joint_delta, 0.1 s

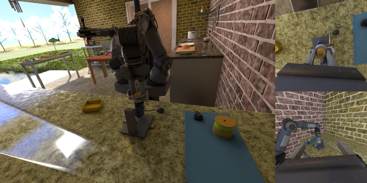R joints -6 -40 -20 118 49 67 96, 283 -216 391, 62 78 -9, 79 -62 4, 110. L joints -38 44 -55 69 15 79 155, 548 206 143, 0 0 -100, 24 97 0, 38. Torso joints 575. Base. Camera 967 417 385, -80 -40 -45, -40 91 -11

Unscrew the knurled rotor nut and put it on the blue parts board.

L516486538497470499364506 B500500500
